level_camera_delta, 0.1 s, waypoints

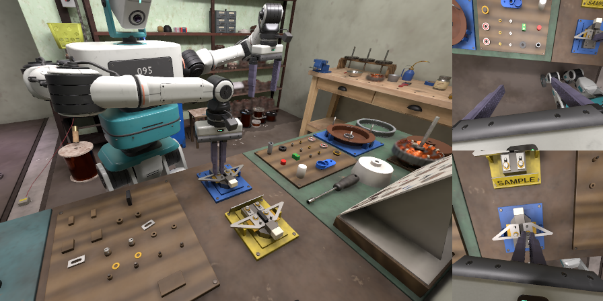R -16 402 541, 0 100 0, -97 0 -26, 10. L 154 226 842, 0 100 0, -74 0 -68, 128. Base. Camera 444, 1 52 85, 100 -2 0

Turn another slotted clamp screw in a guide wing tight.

R504500500501577499497 L500500500 B499500500
